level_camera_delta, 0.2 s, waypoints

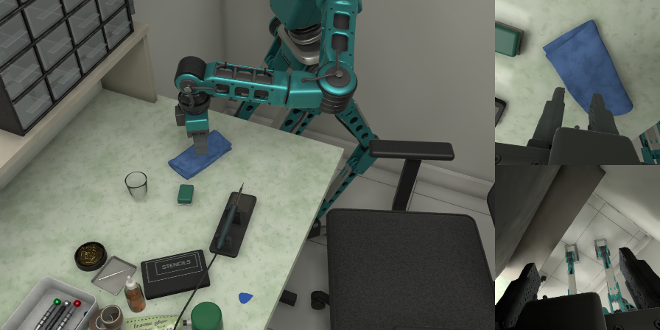R -310 678 1207, 0 100 0, -36 0 93, 94. L -115 877 903, 2 100 7, -10 -7 99, 31. Camera 1710, 0 73 69, 100 1 0

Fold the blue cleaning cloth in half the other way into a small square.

R500500500 L483495493503529500500
